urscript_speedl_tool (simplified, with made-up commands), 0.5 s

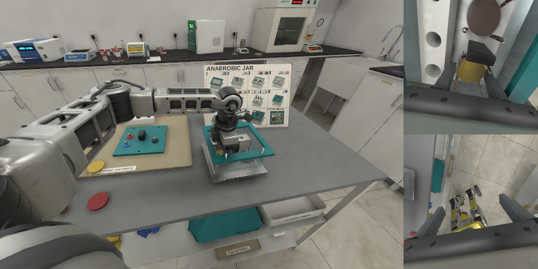R 361 93 40, 0 100 0, 68 0 -73, 110. L 75 394 386, 0 100 0, 19 0 -98, 57. Base. Camera 453, 0 62 78, 100 0 0

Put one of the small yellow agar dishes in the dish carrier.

right: speedl(in_tool([0.000, 0.000, 0.000, 0.00, 0.00, 0.00]), a=5)
right: rq_move(0)
left: speedl(in_tool([0.000, 0.000, 0.013, 0.00, 0.00, 0.00]), a=5)
left: rq_move(130)
set_base([0.000, 0.000, 0.000])
